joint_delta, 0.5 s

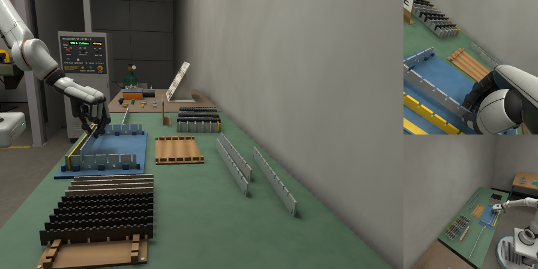R joints 47 4 133 65 31 -110, 467 -268 78, 8 1 -100, 99 -14 8, 0, tips 21 56 176, 34 77 178, 9 76 177, -14 61 79, -31 59 73. Torso joints 524. Base. Camera 476 -1306 344, 33 91 -26, 94 -34 2

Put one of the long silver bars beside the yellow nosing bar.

R500508514564494433500t500515495i498493497m499492496r500500500l501500501 B500500500
